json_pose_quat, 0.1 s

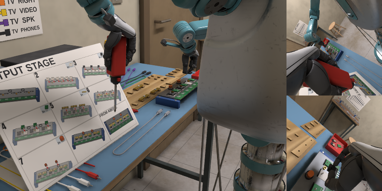R 472 -152 79, 4 0 -100, 32 -95 1, 7, tips 18 31 107, 18 61 108, 7 45 63. L 287 303 247, 17 3 -99, -18 98 0, 35, tips 2 -13 123, 22 -61 125, 3 -66 126. Base. Camera -370 697 453, 75 -54 -37, -59 -81 -1
{"right": {"position": [0.472, -0.152, 0.079], "rotation": [0.004, 0.986, 0.164, 0.019], "gripper": 0.007, "thumb": [0.018, 0.031, 0.107], "index": [0.018, 0.061, 0.108], "middle": [0.007, 0.045, 0.063]}, "left": {"position": [0.287, 0.303, 0.247], "rotation": [0.085, -0.088, 0.992, 0.007], "gripper": 0.035, "thumb": [0.002, -0.013, 0.123], "index": [0.022, -0.061, 0.125], "middle": [0.003, -0.066, 0.126]}, "base": [0.000, 0.000, 0.000]}

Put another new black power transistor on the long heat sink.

{"right": {"position": [0.472, -0.152, 0.072], "gripper": 0.000, "thumb": [0.018, 0.037, 0.104], "index": [0.019, 0.054, 0.105]}, "left": {"position": [0.287, 0.303, 0.248], "rotation": [0.086, -0.088, 0.992, 0.008], "gripper": 0.020, "thumb": [0.007, -0.039, 0.119], "index": [0.021, -0.049, 0.120], "middle": [0.003, -0.057, 0.122]}}
